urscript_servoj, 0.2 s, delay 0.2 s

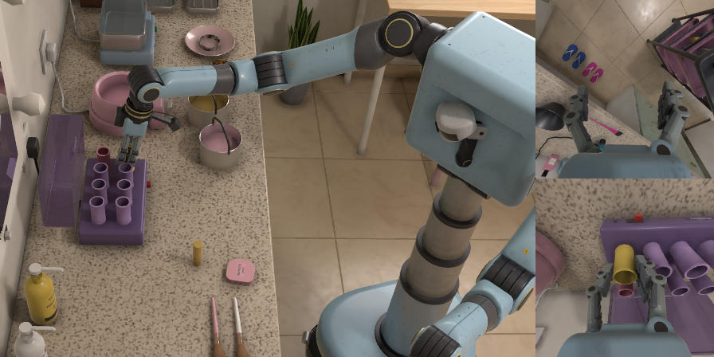R joints 36 47 62 34 -91 23, 511 -654 919, 17 -15 -97, 70 72 2, 34. L joints 53 0 64 0 -116 0, 615 241 955, 0 0 -100, 0 100 0, 104. Torso joints 464. Camera 1407 429 2338, -56 -40 -73, -66 75 9
servoj([0.6268, 0.8251, 1.0906, 0.6004, -1.5942, 0.4071]) # right
rq_move(171) # right
servoj([0.9311, 0.0002, 1.1149, 0.0007, -2.0174, 0.0012]) # left
rq_move(0) # left
set_torso([0.464])

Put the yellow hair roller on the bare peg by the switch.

servoj([0.6224, 0.8183, 1.0715, 0.5967, -1.5732, 0.4000]) # right
rq_move(195) # right
servoj([0.9332, -0.0019, 1.1104, -0.0019, -2.0157, 0.0016]) # left
